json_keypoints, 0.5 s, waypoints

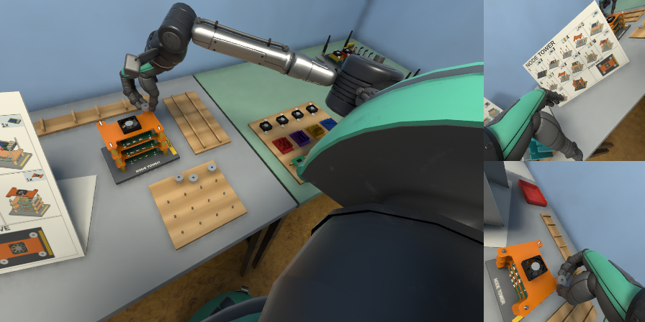R 565 -242 118, 2 0 -100, 94 35 2, 14, tips 14 33 124, 24 62 125, 7 61 125, -10 40 60, -21 40 54. L 383 371 213, 0 0 -100, -88 48 0, 96, tips 15 12 123, 21 -106 124, 4 -106 125, -13 -107 122, -28 -104 102. Base. Head -46 46. Camera 111 -58 484, 39 -50 -78, -71 -70 9
{"right": {"points": [562.6, -241.9, 238.2, 548.9, -248.0, 118.0, 580.4, -236.2, 118.5], "thumb": [14.1, 33.0, 124.0], "index": [23.9, 62.2, 125.1], "middle": [6.6, 61.1, 124.9], "ring": [-9.6, 39.9, 59.9], "little": [-21.1, 39.6, 54.5]}, "left": {"points": [383.2, 371.2, 333.5, 331.8, 398.9, 213.7, 433.9, 343.8, 213.3], "thumb": [15.1, 12.0, 123.1], "index": [21.1, -105.7, 124.2], "middle": [4.0, -106.2, 125.3], "ring": [-12.5, -106.9, 121.5], "little": [-28.1, -104.4, 102.2]}, "base": [0.0, 0.0, 0.000], "head": [-0.799, 0.804]}

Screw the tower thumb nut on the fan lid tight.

{"right": {"points": [564.4, -238.4, 238.2, 558.0, -233.5, 118.0, 574.0, -245.7, 118.4], "thumb": [17.1, 42.0, 122.0], "index": [22.7, 59.8, 124.0], "middle": [5.6, 58.1, 123.9], "ring": [-10.6, 41.6, 56.5], "little": [-21.4, 41.5, 51.5]}, "left": {"points": [383.3, 371.4, 333.4, 331.9, 399.1, 213.6, 433.9, 344.0, 213.3]}}
